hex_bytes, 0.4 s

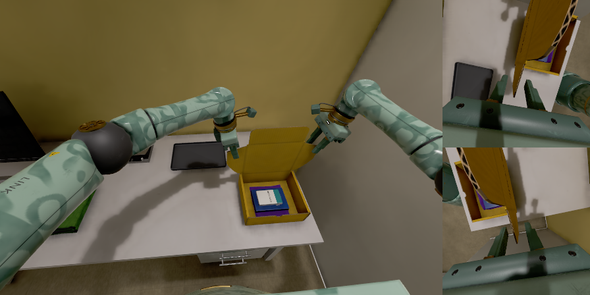R 336 473 436, -26 97 -2, -8 0 100, 36. L 48 474 412, 26 97 1, 8 -1 -100, 36. Base. Head -5 48. Camera 703, 0 74 67, 100 0 0

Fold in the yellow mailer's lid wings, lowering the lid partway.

8077FB82780F803802FFE7FC8008357F37FE802FFE800800800800800
